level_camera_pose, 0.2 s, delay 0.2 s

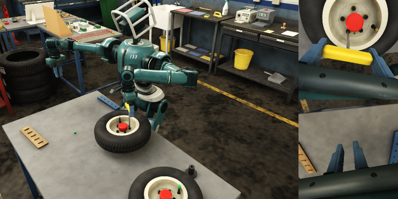R -577 679 1394, 0 100 -1, 65 0 76, 20. L -101 703 1030, -1 100 0, -38 0 92, 84. Base. Camera 922, 0 53 85, 100 -1 0
R356670598500600499565500576020 L475676507499600500462500592084 B500500500

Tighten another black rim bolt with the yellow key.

L475673507499600499426500567075
